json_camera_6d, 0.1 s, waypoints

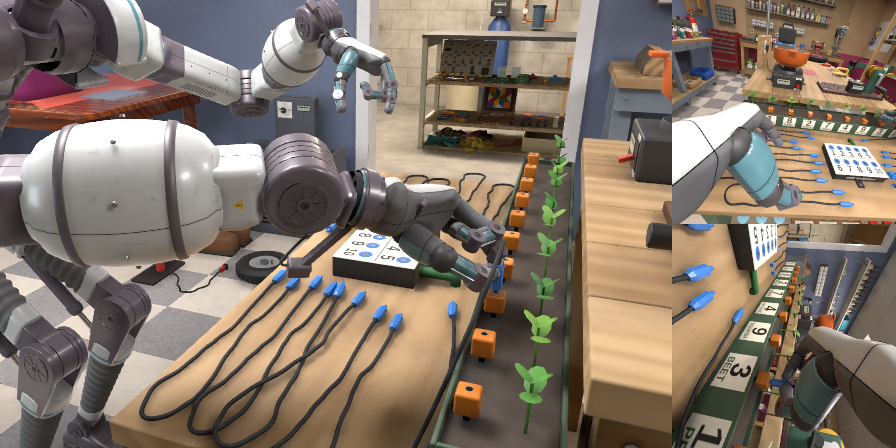R 188 54 659, 80 58 -19, 48 -41 77, 0, tips 24 44 133, 27 69 136, 9 56 79. L 61 -243 1200, -6 95 -31, -99 -3 10, 50, tips 22 -10 153, 21 -106 155, 9 -54 93. Base. Camera 409, 0 -93 -37
{"right": {"position": [0.188, 0.054, 0.659], "rotation": [-0.367, 0.707, 0.605, 0.483, -0.411, 0.773], "gripper": 0.000, "thumb": [0.024, 0.044, 0.133], "index": [0.027, 0.069, 0.136], "middle": [0.009, 0.056, 0.079]}, "left": {"position": [0.061, -0.243, 1.200], "rotation": [-0.088, -0.317, -0.944, -0.994, -0.032, 0.104], "gripper": 0.050, "thumb": [0.022, -0.010, 0.153], "index": [0.021, -0.106, 0.155], "middle": [0.009, -0.054, 0.093]}, "base": [0.000, 0.000, 0.000]}

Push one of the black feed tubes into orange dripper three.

{"right": {"position": [0.188, 0.059, 0.662], "rotation": [-0.374, 0.688, 0.622, 0.484, -0.427, 0.764], "gripper": 0.000, "thumb": [0.029, 0.070, 0.118], "index": [0.033, 0.044, 0.117], "middle": [0.009, 0.055, 0.078]}, "left": {"position": [0.061, -0.243, 1.200], "rotation": [-0.088, -0.317, -0.944, -0.994, -0.033, 0.104], "gripper": 0.050, "thumb": [0.022, -0.010, 0.153], "index": [0.022, -0.106, 0.155], "middle": [0.009, -0.054, 0.093]}, "base": [0.000, 0.000, 0.001]}
